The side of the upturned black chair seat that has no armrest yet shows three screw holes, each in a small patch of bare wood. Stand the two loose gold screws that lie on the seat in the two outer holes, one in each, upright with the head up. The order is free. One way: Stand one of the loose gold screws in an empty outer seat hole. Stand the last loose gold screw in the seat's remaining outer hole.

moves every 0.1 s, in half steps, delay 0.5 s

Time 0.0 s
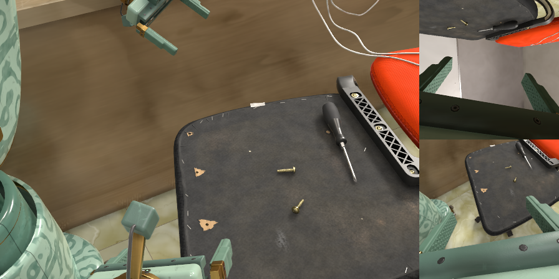C543 R489627336518557580597475495110e411602269 L490642482580542458555476580110e380600481

hold
L502500496
L508504483498506500500
L520508460492514497500
L534512433488522497500
L542512405486530497500
L549512380486540495500
L546508363484548495500
L541504353486556495500
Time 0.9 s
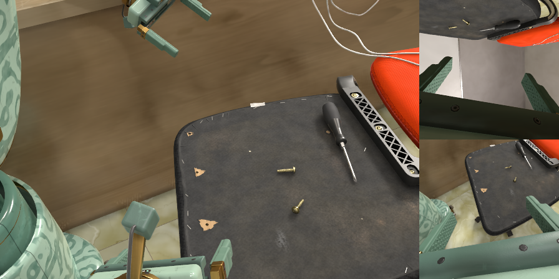C543 R489627336518557580597476495110e411602269 L491642479579542455557476579110e381600481

L533500350491562493500
L521498355497566492500e629516521
L507498374503568492500e632500524
R498498500 L496502401511568493500e634486524
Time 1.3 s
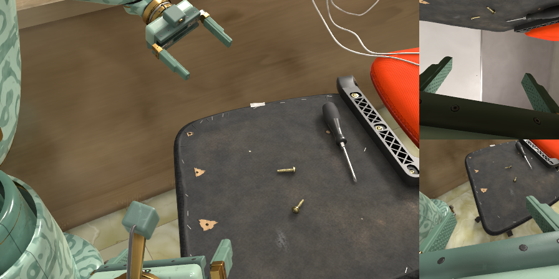C543 R489627336518557580597476495110e411602269 L500645458567534434573481565110e392607484

L492508435517566493500e632472524
L491514469523562494500e626456525
L494518505527556494500e614442524
L499518538531548495500e598434523
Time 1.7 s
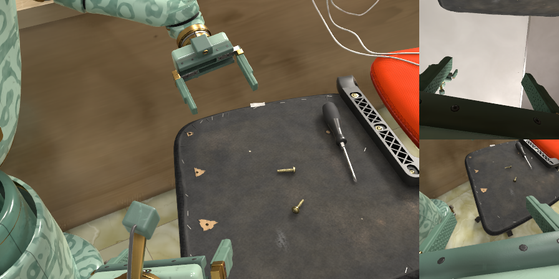C543 R489627336518557580597476495110e411602269 L506646428533527410594480529110e416613488

L504514565533540495500e582428523
L511510581532532497500e564428524
L514504592530524499500e550432522
L514498594528518500500e536438519
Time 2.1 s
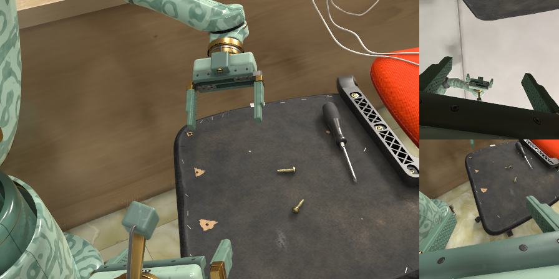C543 R489627336518557580597476495110e411602269 L505648416492537407595475482110e442608492

L510494589524512500500e525446516
L508492575520508500500e515456513
L505492559514506501500e509468511
L505494539510502501500e507478507
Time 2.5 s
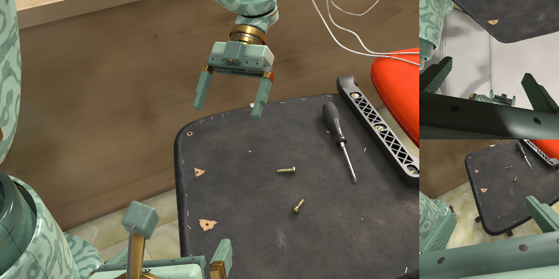C543 R489627336518557580597476495110e411602269 L507651430470557423585480452110e460594497

L502496518
hold
hold
hold
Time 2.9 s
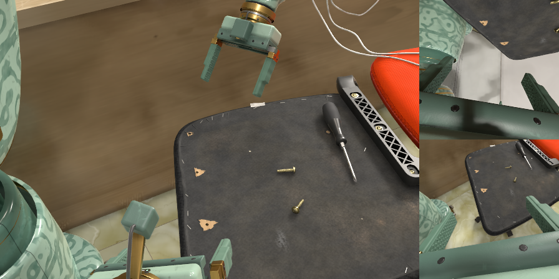C543 R489626336518557580597475495110e411602269 L509649447464568436581489443110e465582501

hold
R500502500 L498498500
R500508500e503502490 Le500502504
R500516500e505506486 L500498500e501504508
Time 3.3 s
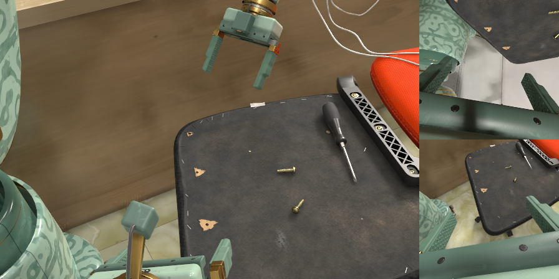C543 R489626336518557580597476495110e411602269 L509649451464570438581491442110e466579502

R500522500e505512484 L500498500e501506510
R498524500e505518486 Le501504512
R498530500e505524486 L498496500e501506512
R500536500e505528486 Le501506514
R500538500e507532487 Le501506514
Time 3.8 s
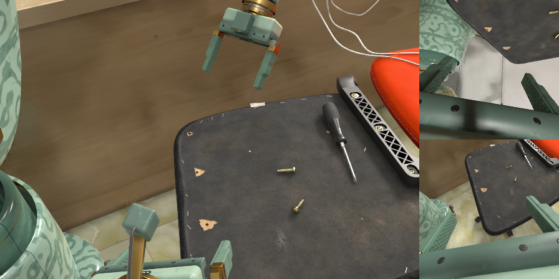C543 R489628336518557580597476495110e411602268 L509649451464570438581491442110e466579502

R498540500e507538487 Le503506514
R498542500500500502500e507540487 Le503506512
R500542500e507540487 Le503506510
R500542500e507538489 Le503504510
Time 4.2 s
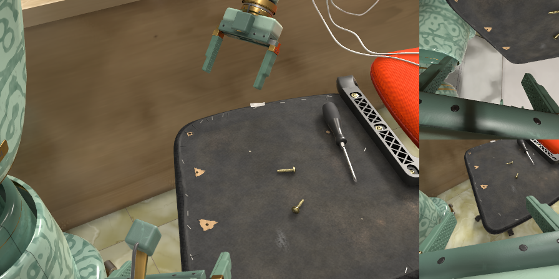C543 R489634336518557580597476495110e412606265 L509649451464570438581491442110e466581505

R498544500e505540488 L498498500e503502508
R500540500e505538486 L498498500e503500506
R500538500e505538486 Le504500504
R500534500e505536488 L498500500e504500502
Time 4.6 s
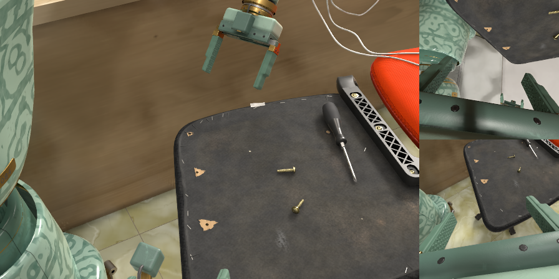C543 R489643336518557580597476495110e413613262 L510649451464570438581491442110e466582508

R498530500e503532488 Le504500502
R498526502500500498500e503526490 Le502500500
R498522502e503520492 L500500500e502500500
R500514500e503512494
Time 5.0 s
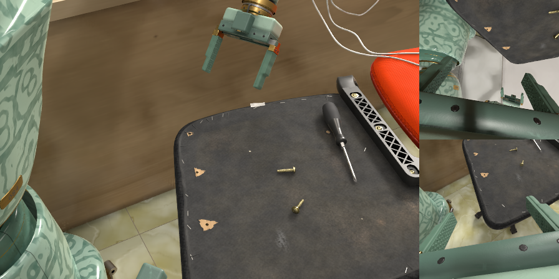C543 R489652336518557580597476495110e414621260 L509648451464570438581491442110e467582509

R500510500e502506496 L498502502
R498504500e502502496 L498502502500502500500
hold
hold
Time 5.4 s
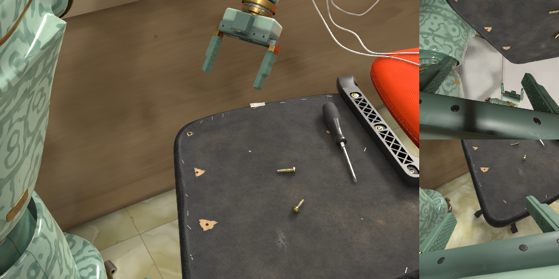C543 R489658336518557580597476495110e415628258 L510648451464570438581491442110e467582510

hold
L511510491500502500460
L526522478502506500460
L545538464504516500460
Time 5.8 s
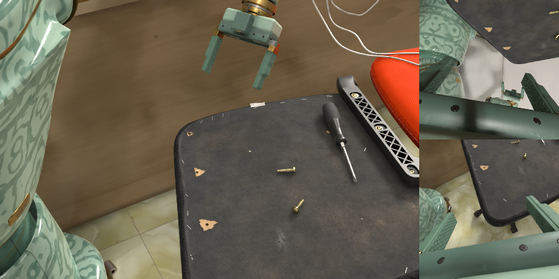C543 R489660336518557580597476495110e416630256 L509649451463570439581491442110e467582510

L558550455506526499469
L569560446508536497500
R500500500 L573564440510544495500
L571566442511552491500
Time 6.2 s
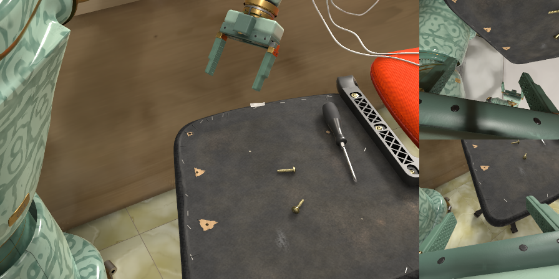C543 R489660336518557580597476495110e416630256 L511650450463570439580491441085e468584510

L569566448511558489500
L558560457513560489500
L545554466511560489500
L530548477509554489500
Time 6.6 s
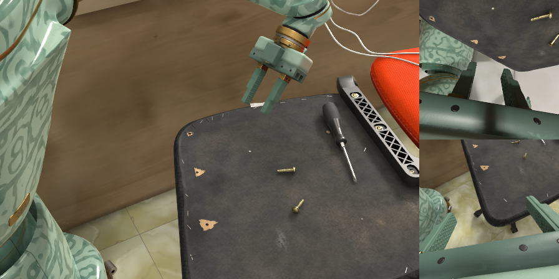C543 R489660336518557580597476495110e416630256 L523661440452572450566493425040e481608499

L519542488507546489500e522508436
L510532497505532490500e509504465
L504522500503520492500
L500512500502510496500
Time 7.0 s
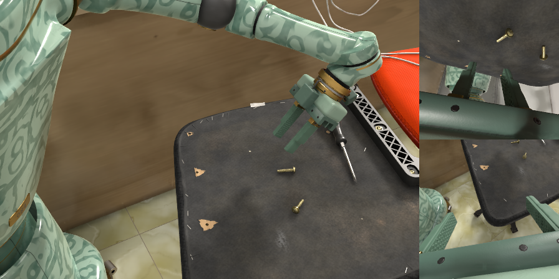C543 R489660336518557580597476495110e416630256 L536674430441578478531497405040e501620473

hold
hold
hold
hold
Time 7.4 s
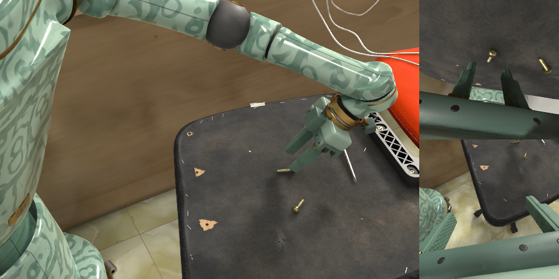C543 R489660336518557580597476495110e416630256 L540682427443582498502499400040e507622458

L500500500500500500494
L500504500
L500508500
L500512500
L500512500
L498510500500502500500
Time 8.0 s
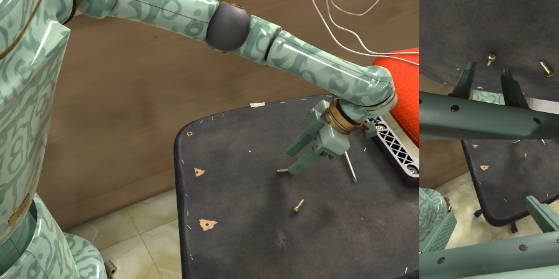C543 R489660336518557580597476495110e416630256 L540683427444583500499500400040e507622457

L498510502
L500510500
L500510500
L500510500
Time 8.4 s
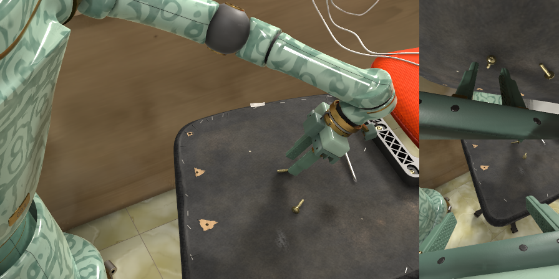C543 R489660336518557580597476495110e416630256 L540684427443583500500500400034e507623456

L500510500
L500510500
L500498500
hold
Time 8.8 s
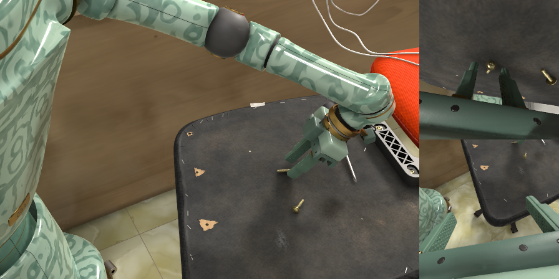C543 R489660336518557580597476495110e416630256 L540687427443582501499500400034e506624455

hold
hold
hold
hold
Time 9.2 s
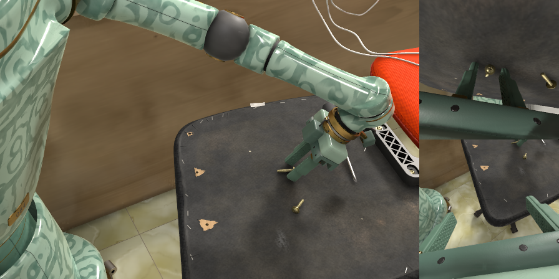C543 R489660336518557580597476495110e416629256 L540688427443582501499500400034e506625453

hold
L498498500500500500473
hold
hold
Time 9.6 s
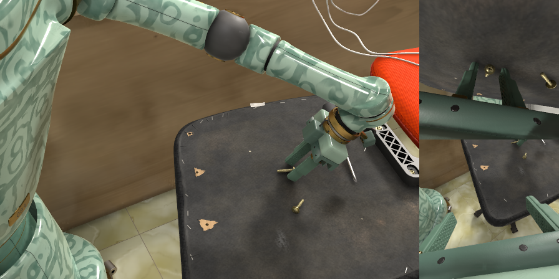C543 R489660336518557580597476495110e416630256 L540688427443582501499500400034e506625454

hold
hold
hold
hold
hold
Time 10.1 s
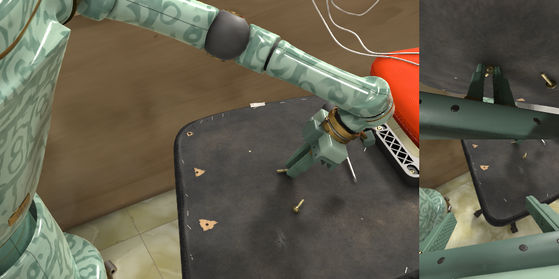C543 R489660336518557580597476495110e416630256 L540688427443582501499500400014e506625454

hold
L498498502
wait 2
L500498500
L500496500498500498500
L500488500493504493500
L496480500483510488500
L489470493469516481500
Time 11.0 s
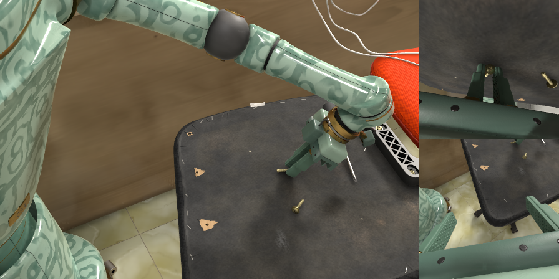C543 R489660336518557580597476495110e416630256 L540688427443582501499500400014e506625454

L477462484458520474500
L463460469450524472500
L448464455446526469500
L429468440446524469500e421540559
